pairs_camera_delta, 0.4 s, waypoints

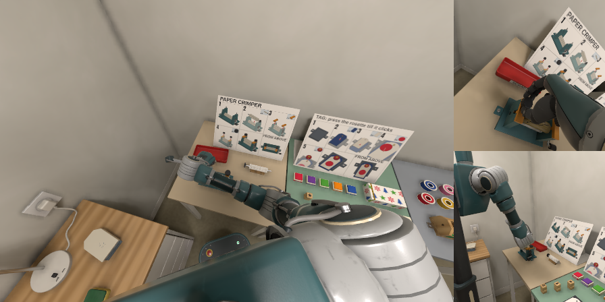R -112 76 750, 0 54 84, 32 -80 51, 19, tips 16 30 124, 24 63 126, 7 65 125, -10 40 64, -21 40 57. Base. Head -17 57. Camera 779, 0 -54 -84

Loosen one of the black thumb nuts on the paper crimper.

position x=+1 y=+0 z=-1 rotation rx=+0.0 ry=-26.3 rz=-41.3 grip=-15 thumb thumb_x=+1 thumb_y=+16 thumb_z=-5 index index_x=-2 index_y=-11 index_z=-3 middle middle_x=+0 middle_y=-8 middle_z=-2 ring ring_x=+0 ring_y=+0 ring_z=-5 little little_x=+0 little_y=+0 little_z=-4 | base forward=+0 left=+0 turn_left=+0.0
